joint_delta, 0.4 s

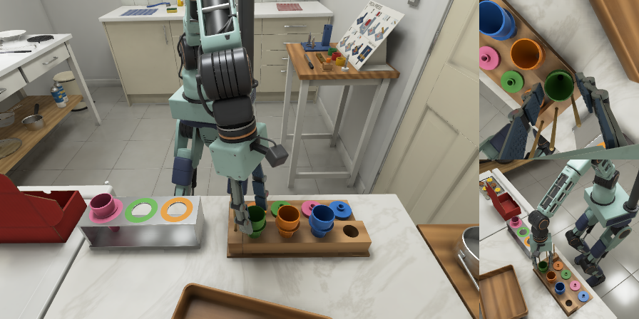R joints -35 32 -10 93 16 50 -58, 513 290 112, 6 17 -98, 96 -27 1, 57. Torso joints 351. Camera 853 358 533, -75 -21 -63, -25 97 -2

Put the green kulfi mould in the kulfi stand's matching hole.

R500500500500500500500483
